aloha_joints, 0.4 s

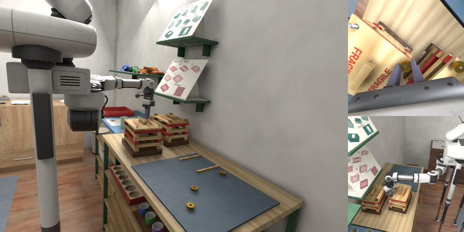R joints -78 105 94 71 74 91 -131, 698 414 185, 0 0 -100, 66 75 0, 27. Torso joints 645. Base. Camera 116 -753 490, 55 80 -21, 83 -55 9
[-1.366, 1.831, 1.648, 1.246, 1.299, 1.581, -2.294, 0.24, 0.645, 0.000, 0.000, 0.000]

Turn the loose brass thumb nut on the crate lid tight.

[-1.367, 1.795, 1.599, 1.245, 1.348, 1.617, -1.398, 0.16, 0.645, 0.000, 0.000, 0.000]
